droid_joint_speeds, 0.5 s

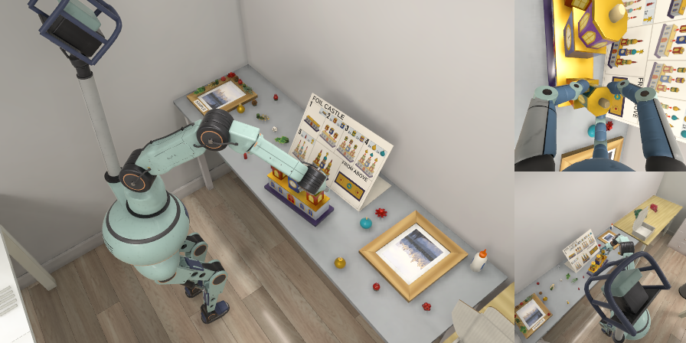R joints 46 45 78 -131 -64 120, 506 -321 182, 42 44 -79, 90 -30 31, 34, tips 0 -27 146, 17 10 145, -24 15 145. Torso joints 272. Base. Camera -157 -1135 1474, 30 58 -75, 82 -56 -10

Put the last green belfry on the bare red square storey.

[0.01, -0.02, 0.00, -0.01, -0.02, 0.01, 0.53, 0.002, -0.064, 0.011, 0.052, 0.032, 0.008, -0.059, 0.044, 0.015, 0.000, 0.000, 0.000, 0.000]
